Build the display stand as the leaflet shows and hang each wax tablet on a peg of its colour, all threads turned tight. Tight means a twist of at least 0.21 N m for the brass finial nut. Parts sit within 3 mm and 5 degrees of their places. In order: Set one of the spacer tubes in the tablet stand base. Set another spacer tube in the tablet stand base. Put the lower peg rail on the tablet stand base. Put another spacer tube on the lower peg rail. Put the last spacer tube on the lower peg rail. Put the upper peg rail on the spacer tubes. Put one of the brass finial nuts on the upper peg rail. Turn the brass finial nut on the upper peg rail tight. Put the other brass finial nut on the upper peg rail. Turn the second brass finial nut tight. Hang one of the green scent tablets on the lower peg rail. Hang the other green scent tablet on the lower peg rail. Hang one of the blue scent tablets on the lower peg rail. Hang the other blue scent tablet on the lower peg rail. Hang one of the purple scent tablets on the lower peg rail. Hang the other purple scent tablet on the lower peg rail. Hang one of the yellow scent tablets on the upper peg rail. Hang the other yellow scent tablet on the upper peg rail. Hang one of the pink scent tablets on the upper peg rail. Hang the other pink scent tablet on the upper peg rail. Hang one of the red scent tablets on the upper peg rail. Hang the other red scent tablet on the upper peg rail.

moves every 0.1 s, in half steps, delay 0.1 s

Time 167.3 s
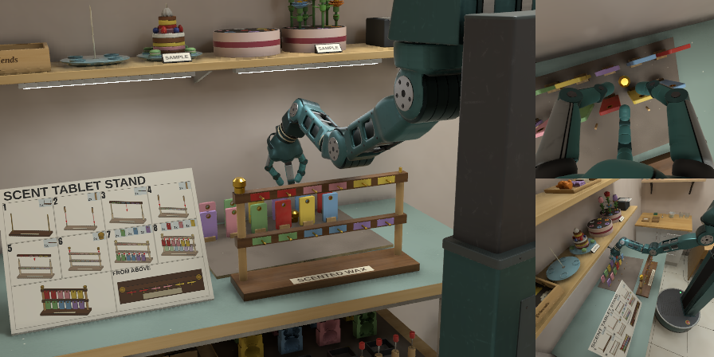C517 R512640701508594532591506459038t500473652i524514652m476514653e544594613

R502506504502500504500
hold
hold
R498516499
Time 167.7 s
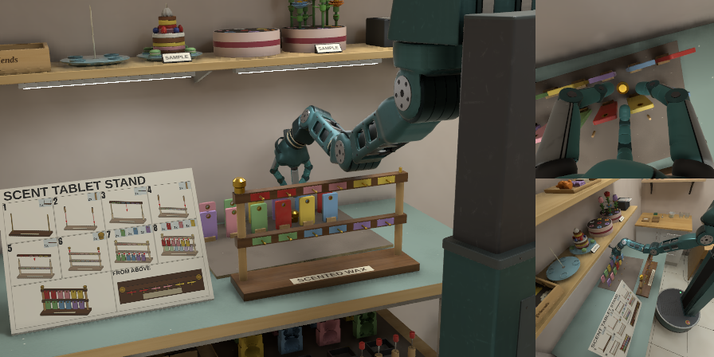C517 R514643703503594534591512460038t500473652i524514652m476514653e547596613

R499534497
R499546497
R500550500
R500556500
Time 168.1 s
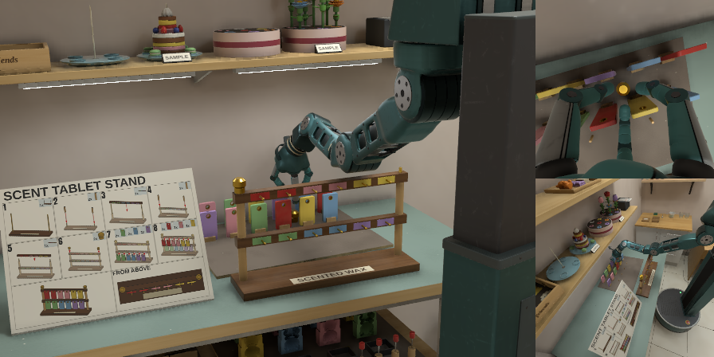C517 R513649702503594534591511460038t500473652i524514652m476514653e547596612

R499556502
R500546500
R500532500t500502500i498499500m503498499
R500518500t500508500i493496500m508495499
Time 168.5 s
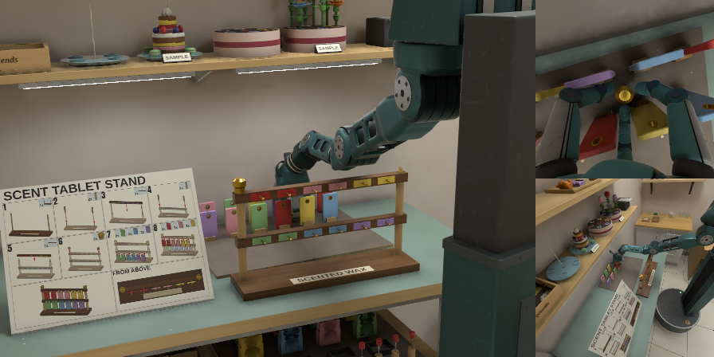C517 R513661703503594534591511460038t500473652i524514652m476514653e546593614

Rt500509500i493496500
Rt500503499i496498498m505497498
Rt500505497i492496496m508495496
hold
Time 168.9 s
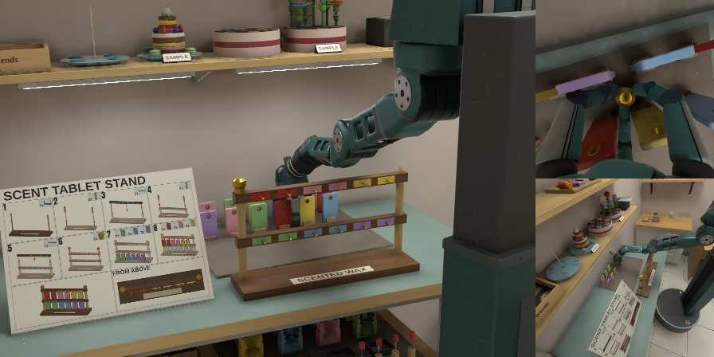C517 R513663703503594534591512460028t500479653i520512653m481511653e546590616

R500496500t500507498i492495497m508495497
R500480500t500506498
R500462500
R500440500
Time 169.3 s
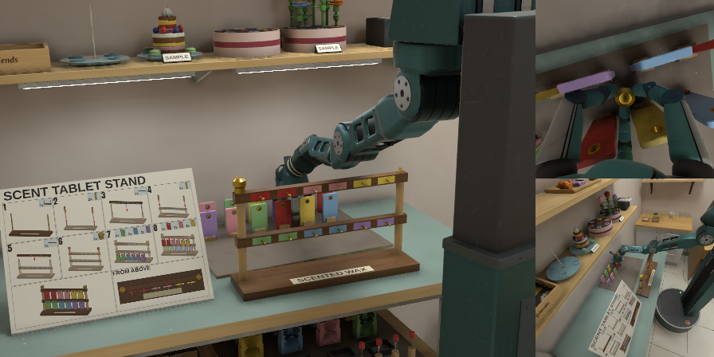C517 R513661703503594534591512460027t500479652i519511652m482511652e546592615

R501422498
R509416501499498502500
R519422503496494502500
R544436506494488501500
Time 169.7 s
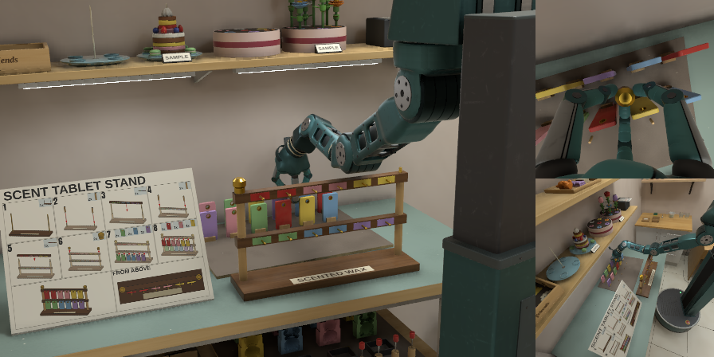C517 R514649702503594534591512460027t500479652i519511652m482511652e547596612

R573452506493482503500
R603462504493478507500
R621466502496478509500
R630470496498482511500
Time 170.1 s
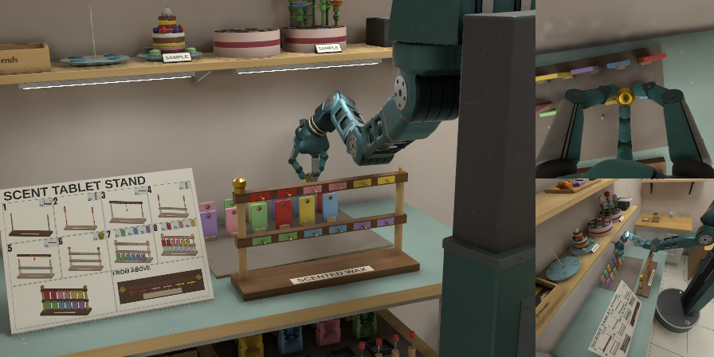C517 R529635703496595530595513471027t500479652i519511652m482511652e557593617

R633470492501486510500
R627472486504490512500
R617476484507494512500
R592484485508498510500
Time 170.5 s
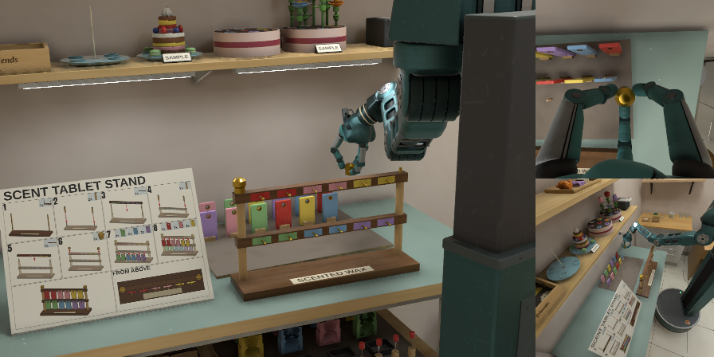C517 R557628702485594530596521483026t500479652i519511652m482510652e576592617

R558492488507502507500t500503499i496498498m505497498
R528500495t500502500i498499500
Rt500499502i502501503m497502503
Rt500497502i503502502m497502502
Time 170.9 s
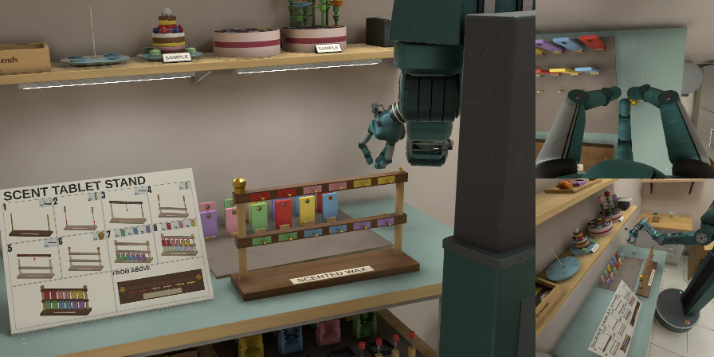C517 R571626700479591535595528484010t500485650i512507649m490506649e585595614

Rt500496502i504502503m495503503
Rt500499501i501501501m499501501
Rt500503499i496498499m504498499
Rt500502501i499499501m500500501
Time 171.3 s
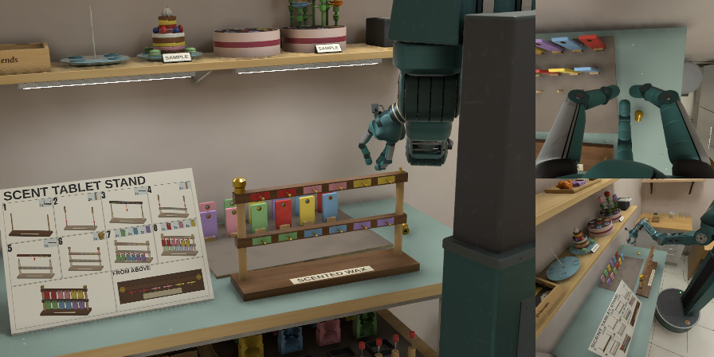C517 R571626700480592535595527484018t500482652i515509652m486508652e585594615

Rt500502499i497498499m503498499
R503506499497504501500t500499500i500500499m500500499
R508518496492510502500t500495500i504502500m496502500
R510526492489514502500t500490501i509505501m490506501
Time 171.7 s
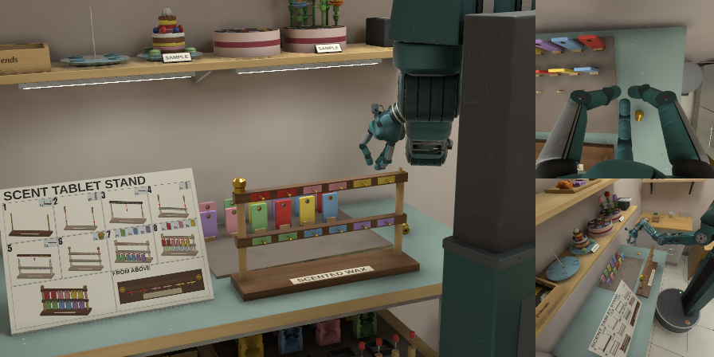C517 R571627700480592534595527483012t500485652i512507651m489507651e585594614

R512526493489516502500t500490501i511506502m489507502
R509520494492512502500
R502510497497506501500
R500502500
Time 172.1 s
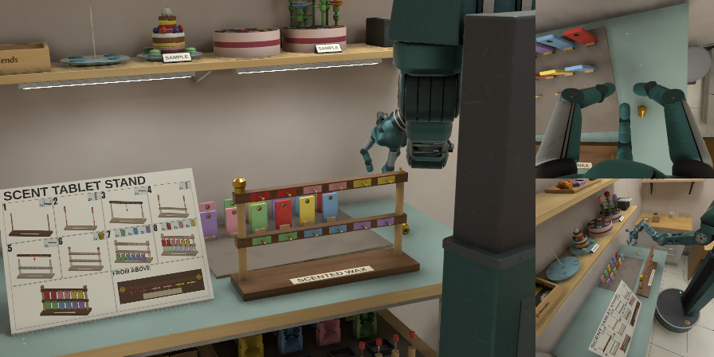C517 R574632698481594529592527471034t500474653i522513653m479512652e585596613

hold
hold
R500494500
R500482500e499482502
R500468500e500464500
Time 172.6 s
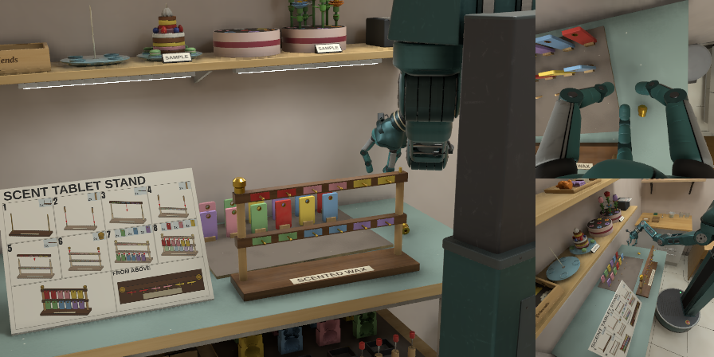C517 R574632698482594529592527470037t500473653i523513653m477513653e585596613

R500454500e499454502
R499448497e499454502
R500446500e499454502
R500454500e499456502
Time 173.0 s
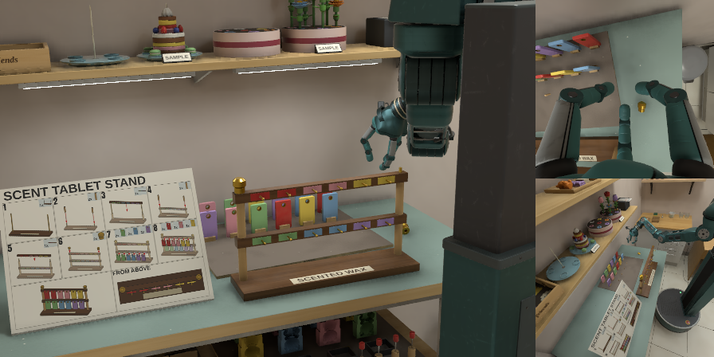C517 R574624698482594529592527470037t500473653i523513653m477513653e585588613

R500460500e500458500
R500466500e498460499
R500478500e498468499
hold
